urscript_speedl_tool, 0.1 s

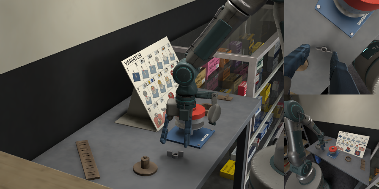R 132 660 1193, 0 100 -2, 98 0 -18, 61. Base. Camera 719, 0 38 93, 100 1 0

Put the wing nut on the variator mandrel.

speedl(in_tool([-0.002, -0.001, 0.012, -0.02, -0.04, -0.13]), a=5)
rq_move(83)
set_base([0.000, 0.000, 0.00])
